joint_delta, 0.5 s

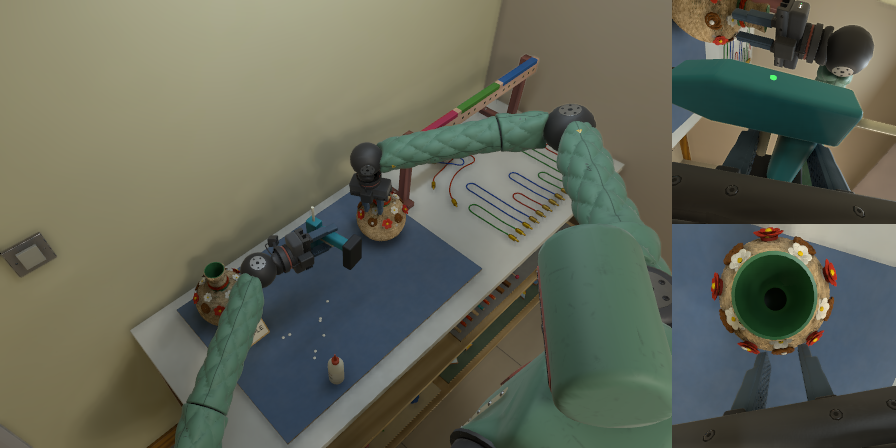R joints 86 52 -99 100 -99 84 -68, 789 -331 952, -3 -13 -99, -89 -45 8, 31. L joints 51 31 -63 98 139 -45 12, 723 -114 1062, -20 -98 0, 0 0 100, 46. Torso joints 756. Base. Camera 53 427 2083, 51 -42 -75, -67 -74 -4

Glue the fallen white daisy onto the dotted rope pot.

R485508507485518478475496 L500500500500501500500499 B500500500
